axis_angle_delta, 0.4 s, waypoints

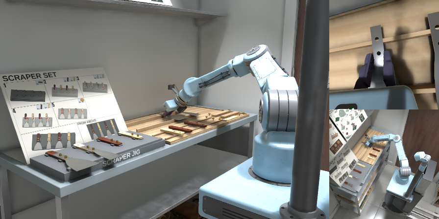R 721 -318 35, 71 1 -71, 1 -100 -1, 20. Base. Camera -248 843 363, 64 -74 -20, -76 -65 0

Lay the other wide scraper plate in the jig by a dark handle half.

position: -0.7 1.8 3.2; gripper: 0.0
